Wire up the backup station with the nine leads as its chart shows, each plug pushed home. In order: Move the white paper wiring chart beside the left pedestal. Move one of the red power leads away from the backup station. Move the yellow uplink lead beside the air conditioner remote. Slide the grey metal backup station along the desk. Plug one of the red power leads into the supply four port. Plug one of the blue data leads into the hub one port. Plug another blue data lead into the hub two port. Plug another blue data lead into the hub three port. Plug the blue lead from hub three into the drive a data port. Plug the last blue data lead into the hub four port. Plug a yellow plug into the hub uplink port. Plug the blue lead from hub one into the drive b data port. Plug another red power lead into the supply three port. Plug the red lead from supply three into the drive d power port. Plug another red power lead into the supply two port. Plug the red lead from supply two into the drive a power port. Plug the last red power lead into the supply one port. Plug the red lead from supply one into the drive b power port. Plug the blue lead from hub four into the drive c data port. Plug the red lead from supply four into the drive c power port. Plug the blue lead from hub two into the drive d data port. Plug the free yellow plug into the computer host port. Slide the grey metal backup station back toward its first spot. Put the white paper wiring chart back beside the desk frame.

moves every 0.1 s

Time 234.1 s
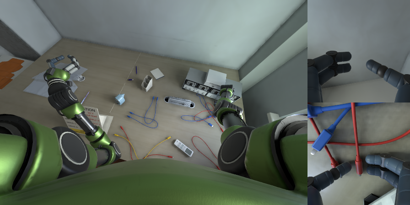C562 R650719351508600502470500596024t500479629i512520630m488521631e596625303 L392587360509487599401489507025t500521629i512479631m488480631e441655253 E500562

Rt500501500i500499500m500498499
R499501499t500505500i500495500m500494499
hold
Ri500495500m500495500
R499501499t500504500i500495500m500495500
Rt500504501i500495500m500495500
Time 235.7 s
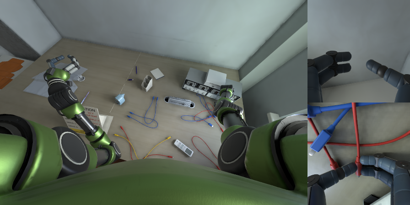C562 R650720351508600502470500596004t500489627i512510629m488510630e596625304 L392587360509487599401489507025t500521629i512479631m488480631e441655253 E500562

R500494499
R500488499
R500479499499500500500t500510495i500490495m500491495
R499472499t500507497i500492496m500493496
R499467499502498497500
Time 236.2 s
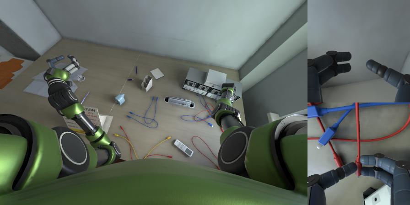C562 R650713351508600501470501595004t500489627i512511630m488510630e594629301 L392586360509487599401489507025t500521629i512479631m488480631e440655253 E500562

R498467498507497493500t500509495i500491495m500492496
R496466496509495489500t500510493i500490494m500491495
R495462495510494486500t500512492i500489493m500490494
R495459495509492484500
R494457495507491484500i500489494m500489494
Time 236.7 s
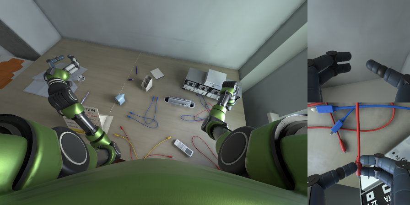C562 R649697351523596515462495593004t500489627i512510630m488510630e582643286 L392587360509487599401489507025t500521629i512479631m488480631e440655253 E500562

R494456495505491484500
R494455495504491484500
R494455495503491485500
R493456494502492486500
R492456493501493486500
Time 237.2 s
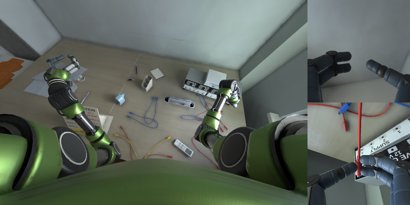C562 R647677349542587525449499586004t500489627i512510630m488509630e573649277 L392587360509487599401489507025t500521629i512479631m488480631e441655253 E500562

R492456493500494486500
R492456493500494486500
R491456492499495487500
R491457491499495488500
R491457491499496488500
